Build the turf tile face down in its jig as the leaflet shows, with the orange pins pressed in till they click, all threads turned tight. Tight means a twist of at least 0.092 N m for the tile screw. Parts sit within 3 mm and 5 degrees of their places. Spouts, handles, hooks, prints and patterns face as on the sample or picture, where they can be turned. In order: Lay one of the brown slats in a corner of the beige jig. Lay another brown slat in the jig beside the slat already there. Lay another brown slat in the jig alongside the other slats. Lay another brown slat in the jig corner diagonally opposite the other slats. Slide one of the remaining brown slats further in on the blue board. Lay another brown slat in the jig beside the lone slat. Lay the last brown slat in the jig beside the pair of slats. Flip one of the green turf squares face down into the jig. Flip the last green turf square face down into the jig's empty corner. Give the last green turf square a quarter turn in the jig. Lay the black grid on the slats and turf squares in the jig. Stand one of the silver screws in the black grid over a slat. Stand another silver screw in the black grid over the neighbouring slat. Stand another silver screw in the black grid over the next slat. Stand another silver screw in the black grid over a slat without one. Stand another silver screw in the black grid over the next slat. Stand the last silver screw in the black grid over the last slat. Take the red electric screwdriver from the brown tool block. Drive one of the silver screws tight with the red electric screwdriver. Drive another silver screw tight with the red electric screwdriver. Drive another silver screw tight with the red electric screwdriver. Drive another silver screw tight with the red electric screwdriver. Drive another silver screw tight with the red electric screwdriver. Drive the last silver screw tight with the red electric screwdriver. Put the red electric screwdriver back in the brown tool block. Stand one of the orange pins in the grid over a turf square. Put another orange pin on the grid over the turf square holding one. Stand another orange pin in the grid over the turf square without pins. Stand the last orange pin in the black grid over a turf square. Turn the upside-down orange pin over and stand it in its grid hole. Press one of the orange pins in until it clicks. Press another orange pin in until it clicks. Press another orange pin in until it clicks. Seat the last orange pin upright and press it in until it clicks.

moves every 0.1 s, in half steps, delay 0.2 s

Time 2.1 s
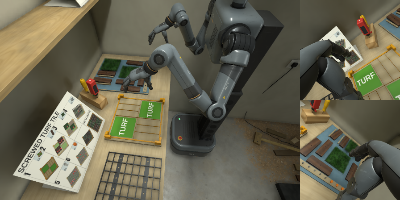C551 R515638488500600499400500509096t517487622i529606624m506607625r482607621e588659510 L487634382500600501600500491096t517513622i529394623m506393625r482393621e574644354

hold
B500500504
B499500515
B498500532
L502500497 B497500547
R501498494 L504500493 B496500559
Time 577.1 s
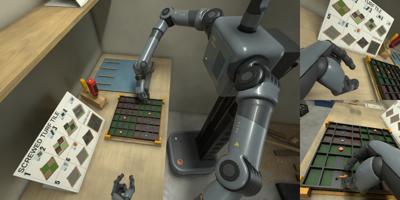C551 R497700415544588485461504408004t517532624i525561625m506544575r487540567e528600498 L476680288512540591598482495011t517473623i525435625m506456575r487460567e562612276

R502512501
R500510500
R499506502
R499506502
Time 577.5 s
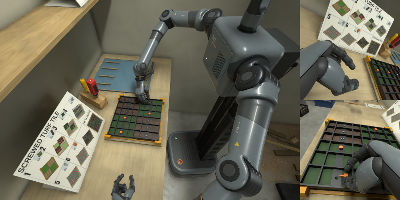C551 R498703415544588485461504408004t517532624i525561625m506544575r487540567e528603497 L476680288512540591598482495011t517473623i525435625m506456575r487460567e562612276

R500506500
hold
hold
hold
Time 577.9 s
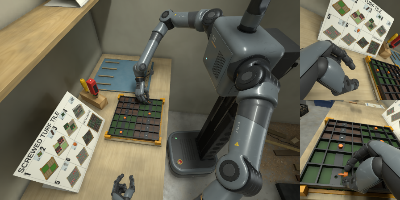C551 R497704415544589485461504408003t517532624i525561625m506544575r487540567e528604497 L476680288512540591598482495011t517473623i525435625m506456575r487460567e562612276

R502502501
hold
R502504501t500499500
hold
R500502500
R500502500
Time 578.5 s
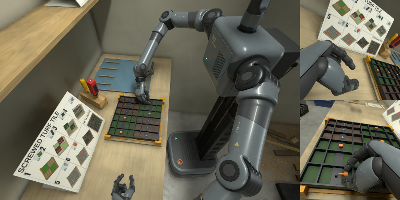C551 R497705415544589485461504408003t517533623i525561625m506544575r487540567e528604496 L476680288512540591598482495011t517473623i525435625m506456575r487460567e562612276

R502504501
Rt500498500
R502504501
hold
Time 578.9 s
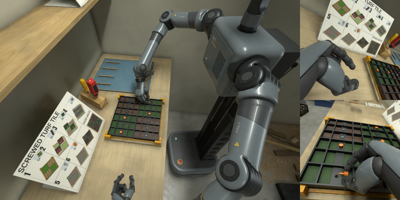C551 R498705415544589485461504408003t517533623i525561625m506544575r487540567e528604496 L476680288512540591598482495011t517473623i525435625m506456575r487460567e562612276

Rt499497501
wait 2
Rt499503500
Rt499504500
R501502503
Rt500504500
Rt500504500
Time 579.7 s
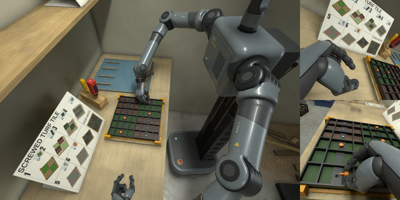C551 R498705415544589485461504408001t517535623i525560625m506544575r487540567e528605496 L476680288512540591598482495011t517473623i525435625m506456575r487460567e561612276

Rt500504500
R500502500t501500500i500499500
Rt501503498i500494498m500500499r500500499
Rt501506497i499492497m500500497r500500497
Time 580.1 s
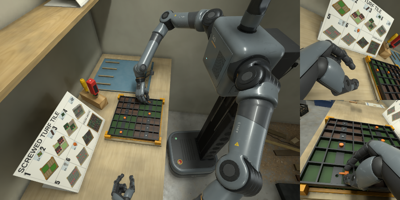C551 R498705415544589485461504408000t516538624i525561625m506544575r487540567e528605496 L476680288512540591598482495011t517473623i525435625m506456575r487460567e561612276

hold
Rm500500497r500500497
Rm500500497r500500497
Rm500500497r500500497
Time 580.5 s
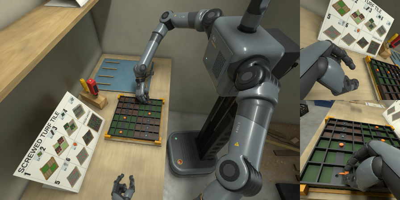C551 R498705415544589485461504408000t517538623i525559624m506544573r487540564e528605496 L476680288512540591598482495011t517473623i525435625m506456575r487460567e561612276

Rm500500497r500500497
hold
Rm500500497r500500497
R499498502
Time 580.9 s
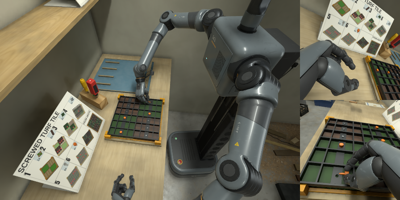C551 R498705415544589485461504408000t516538623i525559624m506544568r487540560e528605496 L476680288512540591598482495011t517473623i525435625m506456575r487460567e562612276

hold
R500496500i499495499m500500497r500501498
Rt502504499i500497499m500501498r500502499
R500496500t502502500i500498500m500501500r500501501
R500494500t501502500m500500502r500500502
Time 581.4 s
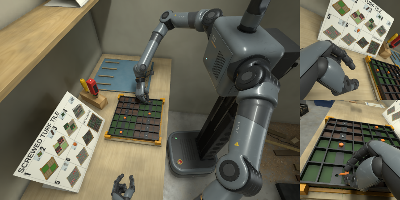C551 R498705415544589485461504408000t516539623i525559624m506544566r487541558e528604496 L476680288512540591598482495011t517473623i525435625m506456575r487460567e562612276

R501494498m500499503r500500503
R501492498m500499503r500500502
R500488500t500501500i500499500
R500486500t500498501i500500501m500500508r500498507
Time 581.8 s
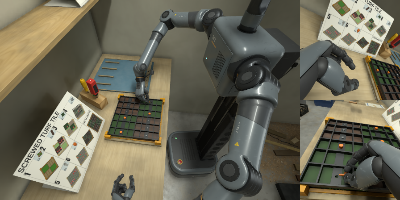C551 R498704415544589485461504408000t517540623i524558624m506544566r487542559e528604497 L476680288512540591598482495011t517473623i525435625m506456575r487460567e561612276

R502484501t500501501i500498501m500500507e500486504
R502484501t500502501i500497501e496488500
R500488500i500495500e499490502
R500494500t500501500i500495500e498498499
